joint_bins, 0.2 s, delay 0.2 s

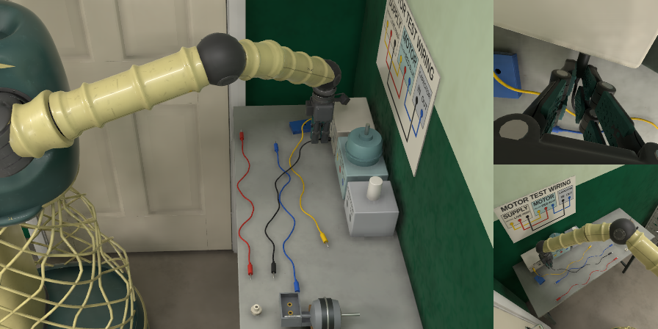R joints 109 -3 35 64 -40 -55 47, 897 79 58, 0 0 -100, -11 -99 0, 11. Torso joints 696. Camera 457 -1335 1323, 11 72 -69, 99 -15 0

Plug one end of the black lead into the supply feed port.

126 128 128 124 129 126 126 0 128
